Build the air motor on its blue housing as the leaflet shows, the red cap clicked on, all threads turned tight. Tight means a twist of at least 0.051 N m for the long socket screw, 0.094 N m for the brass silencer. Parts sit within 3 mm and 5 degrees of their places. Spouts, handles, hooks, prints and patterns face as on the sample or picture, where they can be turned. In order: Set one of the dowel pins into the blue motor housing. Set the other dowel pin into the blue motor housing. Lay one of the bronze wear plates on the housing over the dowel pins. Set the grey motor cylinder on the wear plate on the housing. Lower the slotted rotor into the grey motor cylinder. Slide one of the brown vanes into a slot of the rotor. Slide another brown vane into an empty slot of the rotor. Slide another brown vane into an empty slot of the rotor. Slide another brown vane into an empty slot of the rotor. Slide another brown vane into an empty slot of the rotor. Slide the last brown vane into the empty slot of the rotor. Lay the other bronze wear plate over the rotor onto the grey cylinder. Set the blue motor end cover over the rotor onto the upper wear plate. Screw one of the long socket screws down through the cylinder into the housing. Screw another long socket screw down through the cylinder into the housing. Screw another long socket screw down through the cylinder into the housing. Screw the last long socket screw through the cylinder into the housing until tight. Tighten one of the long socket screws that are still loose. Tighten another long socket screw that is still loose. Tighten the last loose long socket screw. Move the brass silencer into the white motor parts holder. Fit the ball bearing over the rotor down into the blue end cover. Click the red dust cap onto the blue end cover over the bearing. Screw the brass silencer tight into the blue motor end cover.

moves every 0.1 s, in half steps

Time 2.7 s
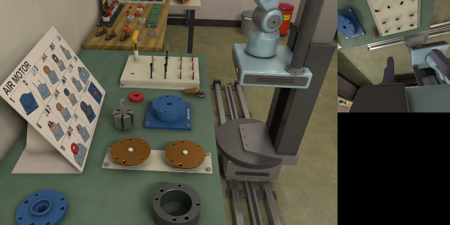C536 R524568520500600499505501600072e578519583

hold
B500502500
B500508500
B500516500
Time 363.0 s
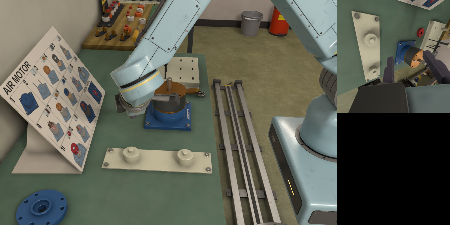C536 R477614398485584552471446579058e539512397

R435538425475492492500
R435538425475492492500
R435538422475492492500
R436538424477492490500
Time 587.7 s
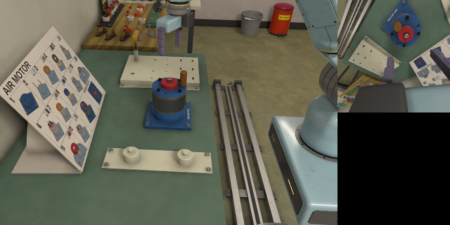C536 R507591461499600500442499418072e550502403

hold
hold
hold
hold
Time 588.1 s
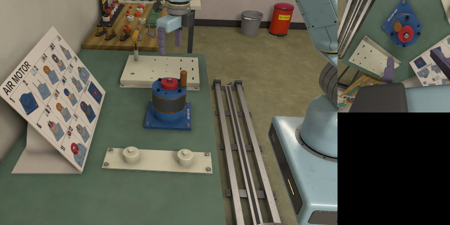C536 R507591461499600500442499418072e550502403

done
